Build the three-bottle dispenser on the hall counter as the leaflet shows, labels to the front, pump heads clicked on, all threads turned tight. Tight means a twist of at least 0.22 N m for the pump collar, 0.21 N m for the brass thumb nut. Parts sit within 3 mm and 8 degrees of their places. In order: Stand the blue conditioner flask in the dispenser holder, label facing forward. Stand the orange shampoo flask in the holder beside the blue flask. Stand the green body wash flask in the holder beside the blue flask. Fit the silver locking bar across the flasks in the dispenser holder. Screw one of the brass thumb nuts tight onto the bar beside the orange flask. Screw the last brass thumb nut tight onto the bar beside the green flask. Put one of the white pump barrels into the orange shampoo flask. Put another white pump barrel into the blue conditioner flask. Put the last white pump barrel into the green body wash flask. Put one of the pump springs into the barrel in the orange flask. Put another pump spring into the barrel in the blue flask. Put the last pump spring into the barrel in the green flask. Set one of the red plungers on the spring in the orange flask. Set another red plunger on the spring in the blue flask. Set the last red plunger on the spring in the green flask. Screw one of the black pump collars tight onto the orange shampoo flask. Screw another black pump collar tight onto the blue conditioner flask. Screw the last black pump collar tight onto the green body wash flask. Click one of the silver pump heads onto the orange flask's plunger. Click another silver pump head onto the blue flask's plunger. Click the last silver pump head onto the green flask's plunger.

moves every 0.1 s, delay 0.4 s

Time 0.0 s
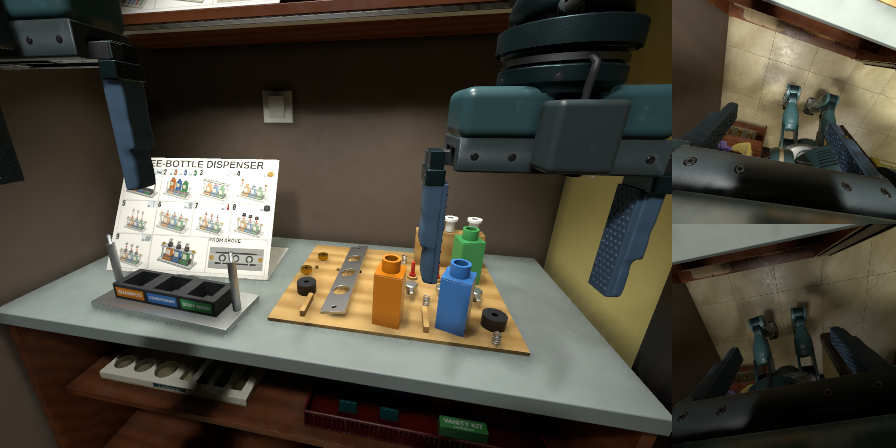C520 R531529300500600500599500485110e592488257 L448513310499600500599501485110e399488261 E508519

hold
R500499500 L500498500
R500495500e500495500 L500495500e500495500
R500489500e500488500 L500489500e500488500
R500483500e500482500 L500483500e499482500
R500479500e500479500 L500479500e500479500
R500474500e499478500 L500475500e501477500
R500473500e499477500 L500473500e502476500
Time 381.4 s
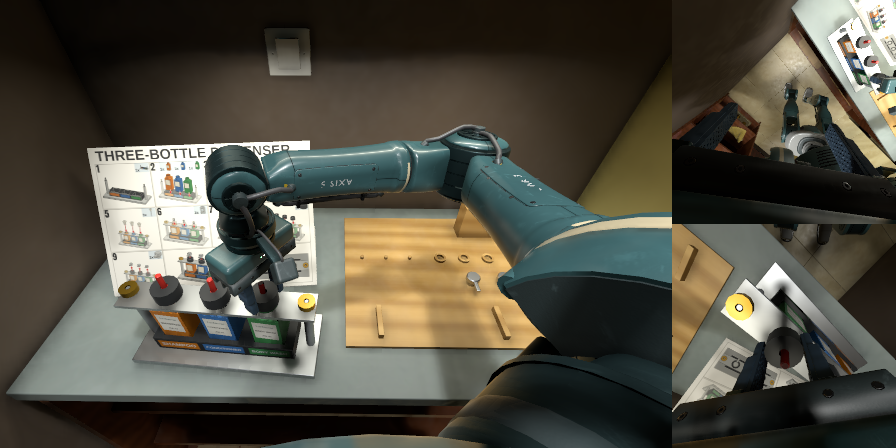C541 R471602322499600500430499428041e544555342 L405504255500600500582501557110e403479185 E465541

R499501500499560501500
R499501500500560501500
R499501500500556501500
R499500500500536501500
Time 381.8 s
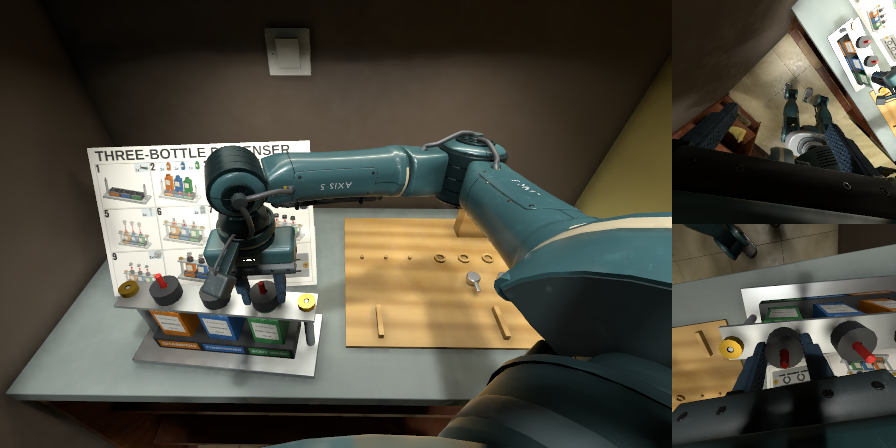C541 R471602322499600500400499505041e544557342 L405504255500600499582501557110e403479185 E465541

hold
hold
hold
R500500500500501500511
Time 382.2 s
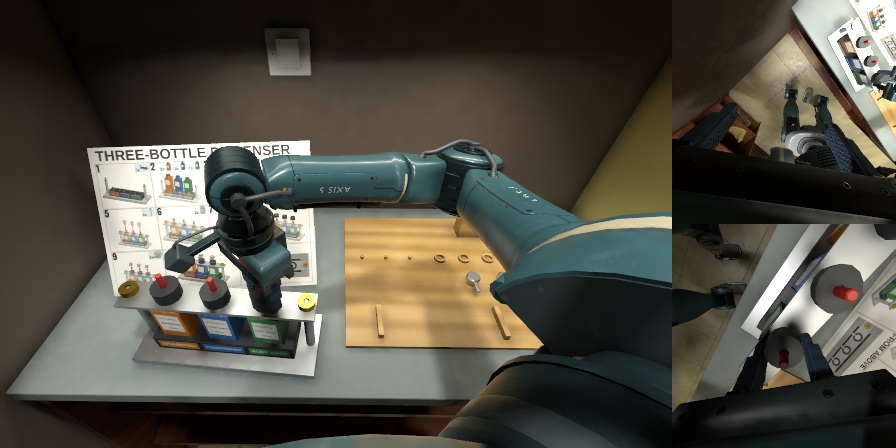C541 R471602322499600500437500577041e544560341 L405504255500600499582501557110e403479185 E465541

hold
hold
hold
R500501500500486500500e501496501
R500501500500463500500
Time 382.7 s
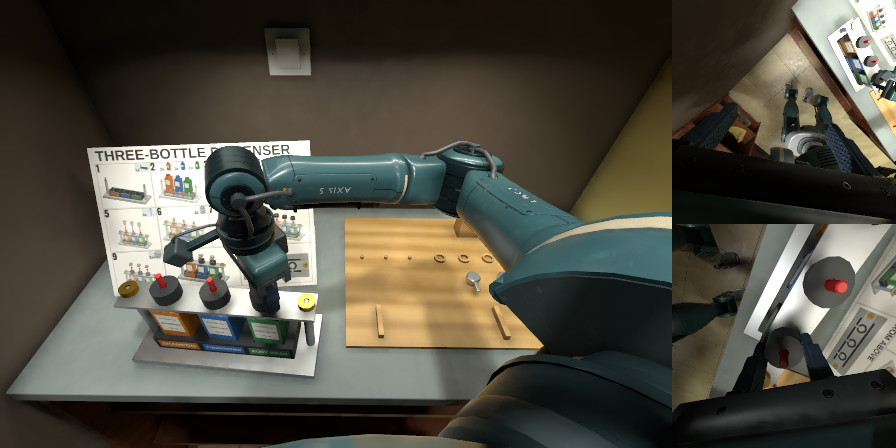C541 R471602322499600500439500579048e544560341 L405504255500600499582501557110e403479185 E465541

R500500500500446500500
R500500499500440500500
R500499500501439500500
R500500500501439500500
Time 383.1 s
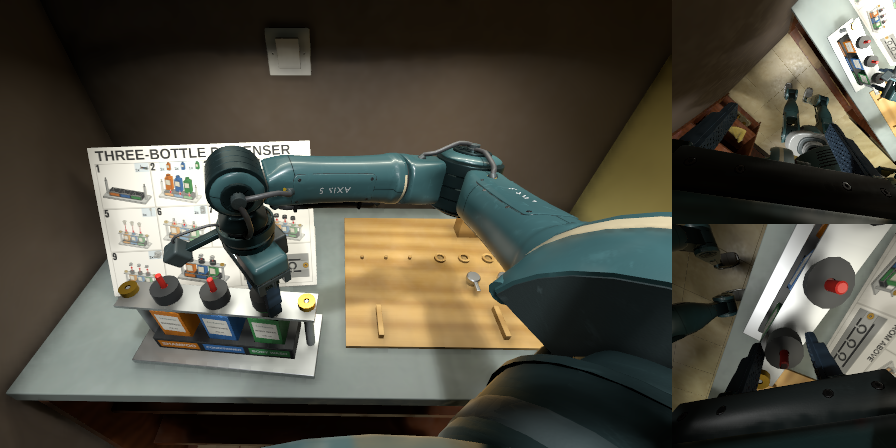C541 R471602322499600500429500570052e544559341 L405504255500600499582501557110e403479185 E465541

R500500500500438500500
R500500500500439499500
R501500501500439499500
R500500500500438500500
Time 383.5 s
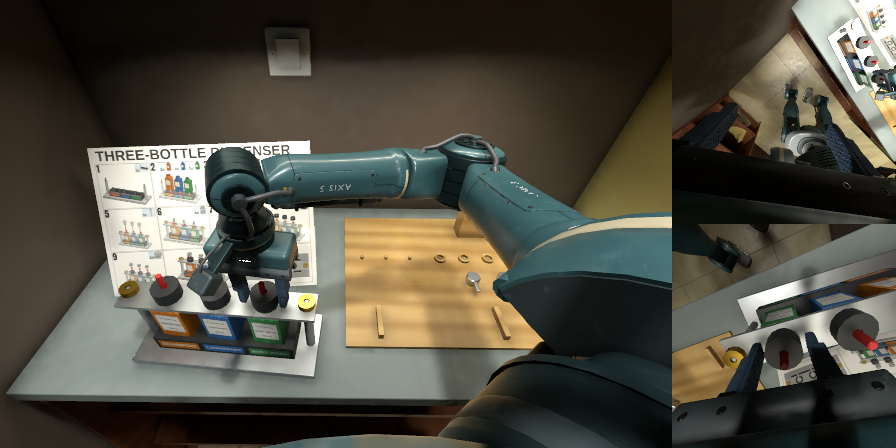C541 R471602322499600500400499504052e544557341 L405504255500600499582501557110e403479185 E465541

R500500500500439500500
R500500500500439500500
R500500500500439500500
R500500500500439500500
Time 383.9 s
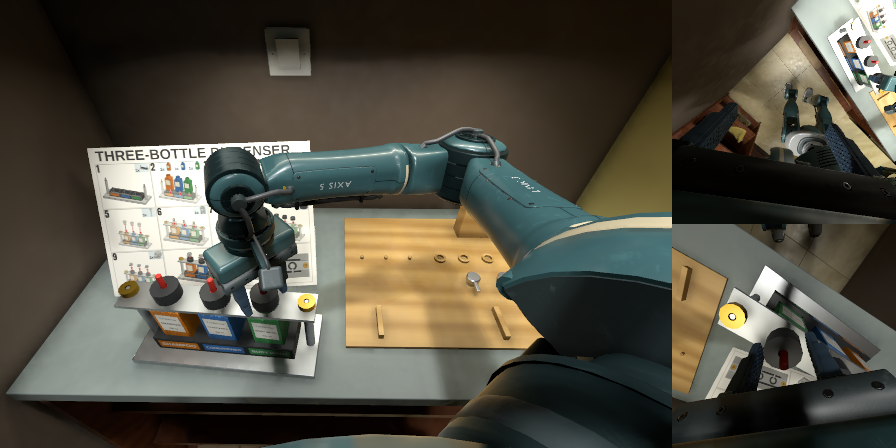C541 R471602322499600500441499419052e544555342 L405504255500600499582501557110e403479185 E465541

R500500500501438500500e499493501
R500500500501439500500
R500500500500438500500
R500500500500439499500
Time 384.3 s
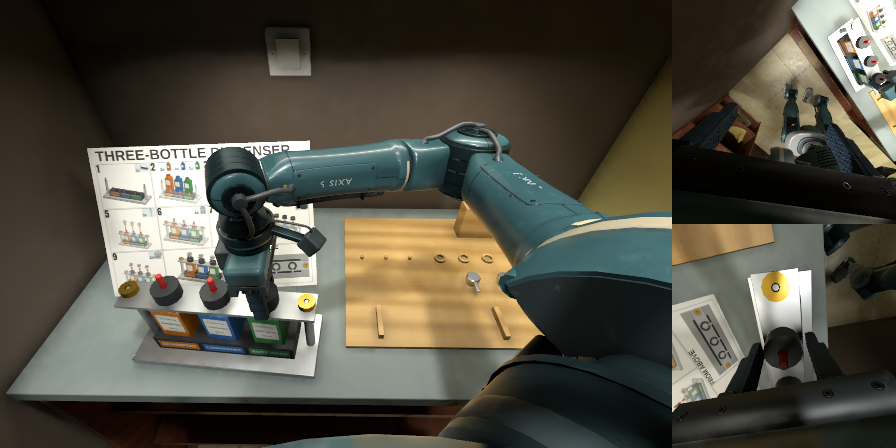C541 R471602322499600500524500403052e544553342 L405504255500600499582501557110e403479185 E465541

R500500500500440499500
R500500500500438500500
R500500500500439500500
R500500500500439500500
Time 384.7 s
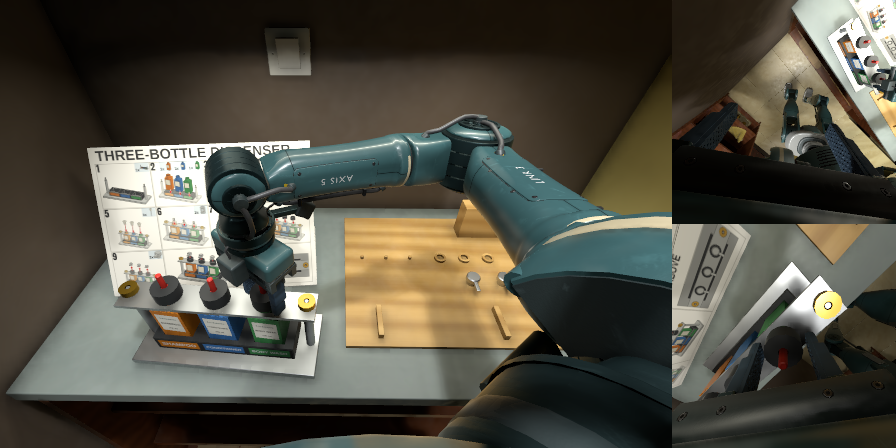C541 R471602322499600500585501447052e545551343 L405504255500600499582501557110e403479185 E465541

R500500500500439500500
R500500500501439500500
R500500500501452500484
R500500500500475499500
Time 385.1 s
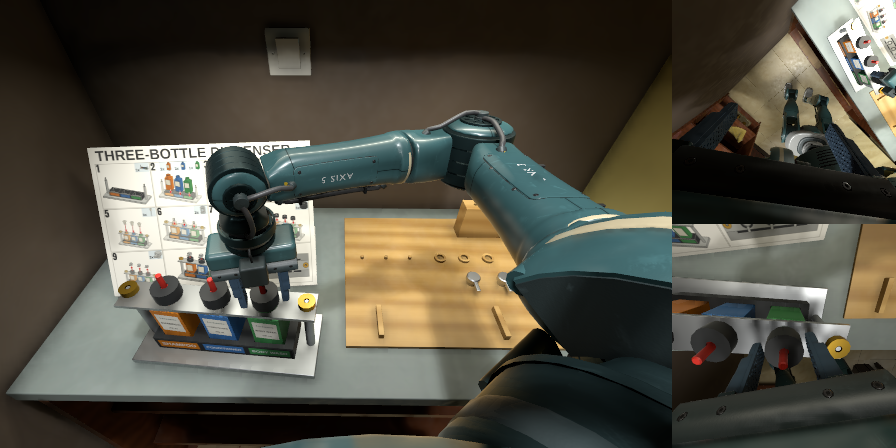C541 R471602322499600500595501531052e545550343 L405504255500600499582501557110e404479185 E465541

hold
hold
R500500500500513500500
R500500500500537500500e499499500
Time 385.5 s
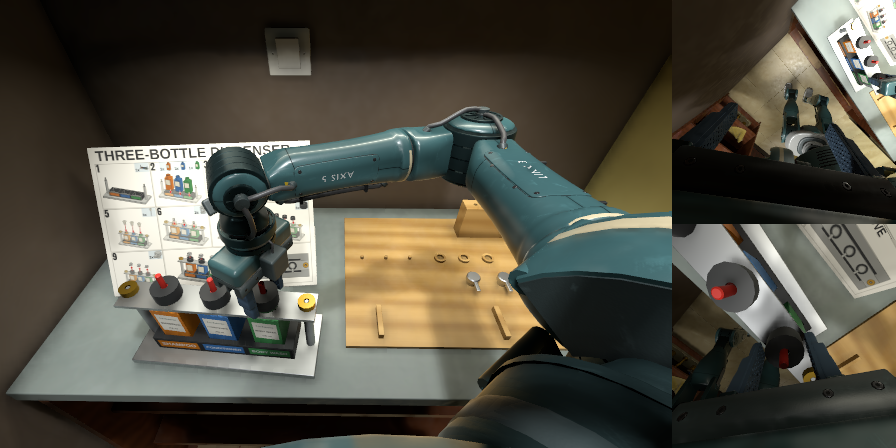C541 R471602322499600500539501592043e545549343 L405504255500600499582501557110e403479185 E465541

R500500500500555500500
R500500500500560500500
R500500499500561501500
R500500499500561501500
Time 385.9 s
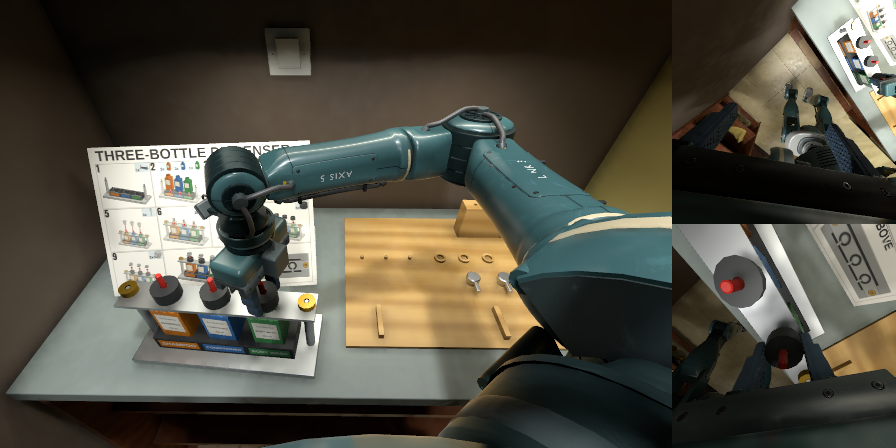C541 R471602322499600500543501590042e544549343 L405504255500600499582501557110e404479185 E465541

R500500500499562501500
R500500500499562501500
R500500500499562501500e499502499
R500500499499561501500
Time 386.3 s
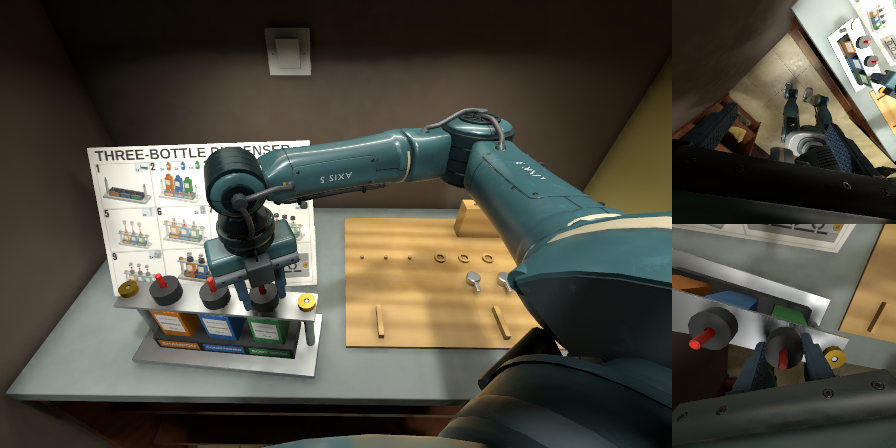C541 R471602322499600501598501520042e544550343 L405504255500600499582501557110e404479185 E465541

R499500499499562501500
R500500500500561500500
R499500500500561500500
R500500500500562501500
